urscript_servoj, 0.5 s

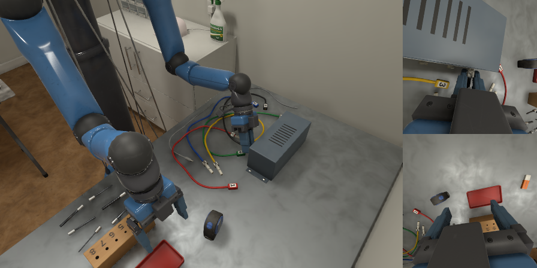R joints 11 31 94 0 -112 -6, 618 -315 989, 22 -4 -98, -7 -100 2, 94. L joints -5 8 96 18 -76 7, 583 104 852, 44 -34 -83, -6 -93 36, 17. Torso joints 685. Base. Camera 868 -449 1553, -47 52 -71, 77 63 -5
servoj([0.1847, 0.5342, 1.6442, 0.0011, -1.9569, -0.1130]) # right
rq_move(0) # right
servoj([-0.0891, 0.1449, 1.6754, 0.3167, -1.3181, 0.1187]) # left
rq_move(208) # left
set_torso([0.685])
set_base([0.000, 0.000, 0.0000])

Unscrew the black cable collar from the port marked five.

servoj([0.1861, 0.5339, 1.6443, 0.0018, -1.9567, -0.1141]) # right
servoj([0.1712, 0.1834, 1.3106, 1.1803, -1.2739, -0.1714]) # left
rq_move(219) # left
set_base([0.000, 0.000, -0.0002])
